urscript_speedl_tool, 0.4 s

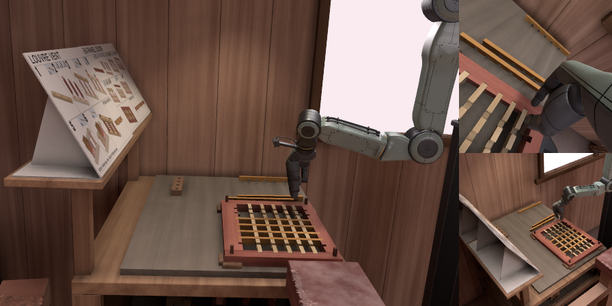R 239 501 1417, 4 98 -18, -1 18 98, 8, tips 19 37 148, 21 76 150, 8 53 89, -13 49 80. Base. Camera 592, 1 26 97, 100 -5 0

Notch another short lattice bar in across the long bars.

speedl(in_tool([-0.112, 0.166, -0.018, 0.24, 0.03, -0.15]), a=5)
rq_move(237)
set_thumb([0.000, 0.000, 0.000])
set_index([0.000, 0.000, 0.000])
set_middle([0.000, 0.000, 0.000])
set_ring([0.000, 0.000, 0.000])
set_base([0.000, 0.000, 0.000])
